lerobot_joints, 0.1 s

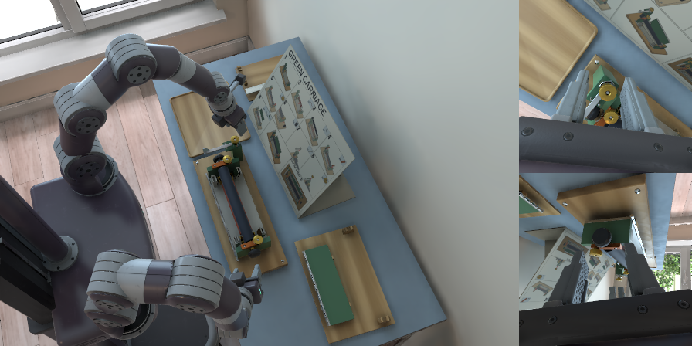R joints 29 17 43 117 88 46 163, 357 -167 137, 35 64 -69, -94 24 -25, 46. L joints 9 18 30 99 -2 21 -159, 471 254 165, 21 5 -98, 47 -88 6, 40. Torso joints 718. Base. Camera 270 -590 1474, 14 45 -88, 94 -34 -2
{"right_j1.pos": 28.7, "right_j2.pos": 17.2, "right_j3.pos": 43.1, "right_j4.pos": 117.2, "right_j5.pos": 87.7, "right_j6.pos": 46.5, "right_j7.pos": 163.3, "right_grip.pos": 49, "left_j1.pos": 8.7, "left_j2.pos": 18.4, "left_j3.pos": 29.5, "left_j4.pos": 99.2, "left_j5.pos": -2.1, "left_j6.pos": 20.6, "left_j7.pos": -158.6, "left_grip.pos": 43, "t1.pos": 717.8, "forward.pos": 0.0, "left.pos": 0.0, "turn_left.pos": 0.0}

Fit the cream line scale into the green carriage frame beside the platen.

{"right_j1.pos": 28.6, "right_j2.pos": 17.3, "right_j3.pos": 43.0, "right_j4.pos": 117.1, "right_j5.pos": 87.7, "right_j6.pos": 46.4, "right_j7.pos": 163.5, "right_grip.pos": 49, "left_j1.pos": 15.0, "left_j2.pos": 16.1, "left_j3.pos": 34.7, "left_j4.pos": 102.2, "left_j5.pos": -3.8, "left_j6.pos": -3.2, "left_j7.pos": -149.2, "left_grip.pos": 33, "t1.pos": 717.6, "forward.pos": 0.0, "left.pos": 0.1, "turn_left.pos": 0.0}
